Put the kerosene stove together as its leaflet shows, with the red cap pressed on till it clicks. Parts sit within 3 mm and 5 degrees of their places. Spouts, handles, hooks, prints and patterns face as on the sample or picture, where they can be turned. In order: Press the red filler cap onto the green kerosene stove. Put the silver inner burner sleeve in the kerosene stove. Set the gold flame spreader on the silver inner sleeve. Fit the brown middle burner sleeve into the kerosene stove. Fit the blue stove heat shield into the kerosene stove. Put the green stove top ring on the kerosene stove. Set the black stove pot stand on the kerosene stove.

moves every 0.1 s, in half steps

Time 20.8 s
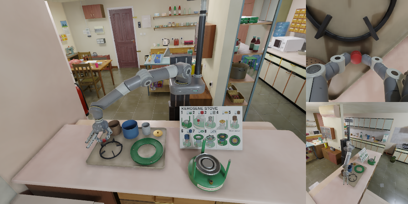C530 R388704466495600497415494448020t500475675i530619662m500519677r470617664e477596499

R500500500t500514495i500492506m500480492r500494504
R500492500i500494504r500496503
R502480499i500498501r500499501e508486491
R509458495
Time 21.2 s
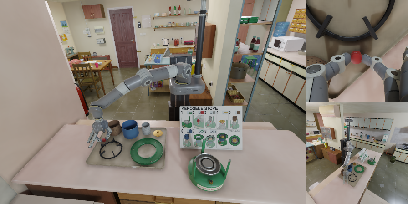C530 R388702466495600497415494448019t500476675i530606672m500519677r470608670e478595498

R522444485501502502500
R547440473
R571444459502504499500i500504497r500499500
R585452451
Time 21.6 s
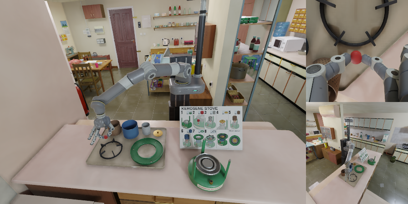C530 R398690460494600497414493450019t500476675i530603673m500519677r470608670e487580492

R590462448502504499500
R593470449502506499500r500495503
R593474449501506497500r500493504
R592474447499506498500
